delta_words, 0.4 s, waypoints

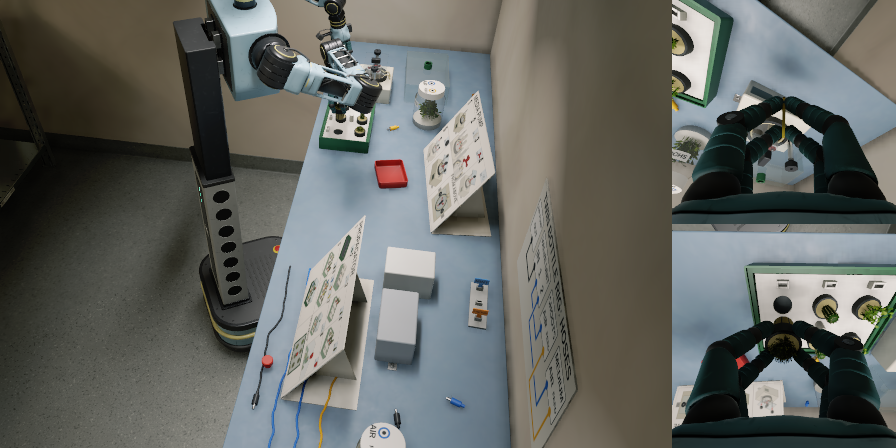R 42 1274 1828, 13 99 -1, 13 0 99, 17, tips 18 -17 130, 19 16 130, -19 18 131, -19 -19 131. L 56 1258 2148, 16 99 7, -36 0 93, 0, tips 19 7 131, 19 -8 131, -19 -8 131, -19 7 131. Base. Camera 1425, 2 71 70, 100 -2 0

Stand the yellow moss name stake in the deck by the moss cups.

R left 4 down 45 near 1 cw 1 close 15t499509497i502487495m502482493r502517493 L right 0t500495498i500507497m500506497r500495498 B500500500
